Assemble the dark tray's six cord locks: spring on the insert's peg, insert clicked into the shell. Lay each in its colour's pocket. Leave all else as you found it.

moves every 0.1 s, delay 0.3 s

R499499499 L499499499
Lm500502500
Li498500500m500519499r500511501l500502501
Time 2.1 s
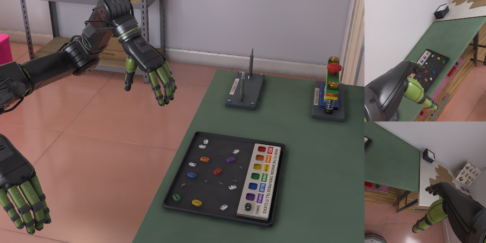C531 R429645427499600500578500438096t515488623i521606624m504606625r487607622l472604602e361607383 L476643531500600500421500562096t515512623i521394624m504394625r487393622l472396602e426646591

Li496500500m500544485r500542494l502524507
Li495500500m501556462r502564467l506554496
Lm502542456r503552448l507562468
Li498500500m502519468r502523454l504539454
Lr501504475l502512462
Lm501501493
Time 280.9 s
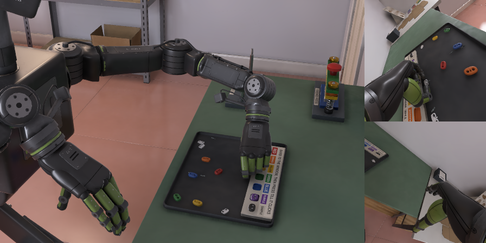C531 R461643421500600500594500466096t515488623i521606624m504606625r487607622l472604602e384626384 L541694518499600497517504599010t518471607i518435608m506456574r490460566l479461559e495647593

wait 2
L499498500
L499497500
L499498501
L500500501
L500501501
L499500500
hold
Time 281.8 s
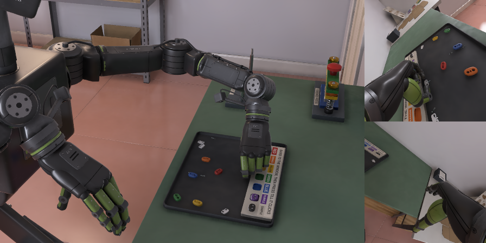C531 R461643421500600500594500466096t515488623i521606624m504606625r487607622l472604602e384626384 L541694518499600497517503599010t518471607i518435608m506456574r490460566l479461559e495647593

hold
hold
Lt500495500i500505500
hold
Li500505500
Lt500498500i501506500
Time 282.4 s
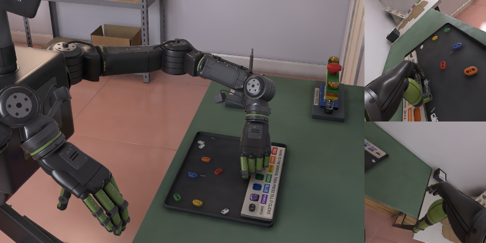C531 R461643421500600500594500466096t515488623i521606624m504606625r487607622l472604602e384626384 L541694518499600497517504599009t518470607i518436608m506456574r490460566l479461559e495647593

Lt500501499i500502499
Lt500498498i501504497m500500498r500499498l500499498
Lt501497497i501504497m500500497r500500497l501500497
Lt501494498i501505498m500500497l501499497
Lm500500497r500500497l501499497
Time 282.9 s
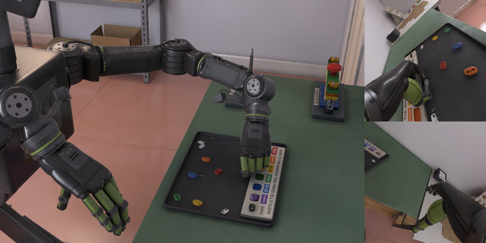C531 R461643421500600500594500466096t515488623i521606624m504606625r487607622l472604602e384626384 L541694518499600497517503599005t517469607i518440608m506456574r490460566l479461559e495647593

Lt500495498m500500497r500500497
Lm500500497l500500498
Lm500500497r500500497l500500498
L500497500
L500494500m500500497r500499497l500499498
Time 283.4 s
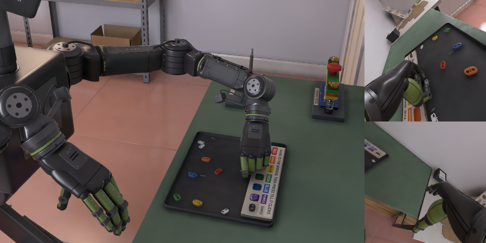C531 R461643421500600500594500466096t515488623i521606624m504606625r487607622l472604602e384626384 L541694518499600497517504599005t518468607i518440608m507456569r490460561l479460555e495647593

L499490501e501493500
L498490501500497499500m500500497l500499498
L496493501500491500500m500499498r499499499
L494495502500483500500
L492494503499474500500
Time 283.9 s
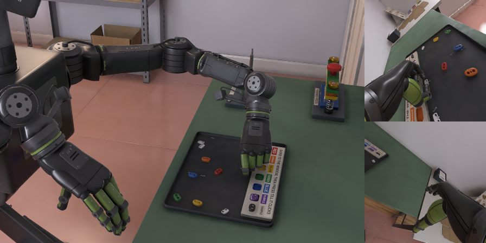C531 R461643421500600500594500466096t515488623i521606624m504606625r487607622l472604602e384626384 L541691518499600497515503599005t518468607i518440608m507456565r491459558l479459552e495645594

L489494503499469500500m500500499r500499499
L488494502499468500500e488486523
L489494501499467500500
L489495501500467501500
L488496502500467501500
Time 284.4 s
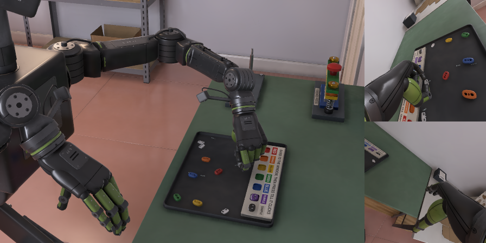C531 R461643421500600500594500466096t515488623i521606624m504606625r487607622l472604602e384626384 L537689519501600497469503595005t518468607i518440608m507455563r490458556l478459551e489640606

L489496502500467500500
L490496502500467500500
L490497502500467500500
L490498501500467500500e509496485
L490499501500467500500e511494481
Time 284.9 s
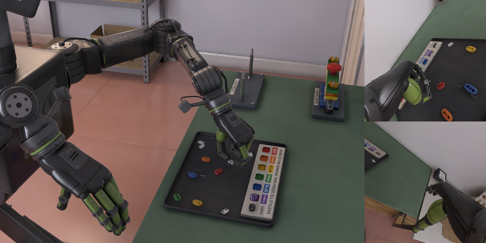C531 R461643421500600500594500466096t515488623i521606624m504606625r487607622l472604602e384626384 L530687520502600498416503555005t518468607i518440608m507455562r490458556l478459551e487636609

L490500501500467500500
L490501502500467501500
L489502502500467501500
L490502502500467500500
L490503502500467500500e511501471
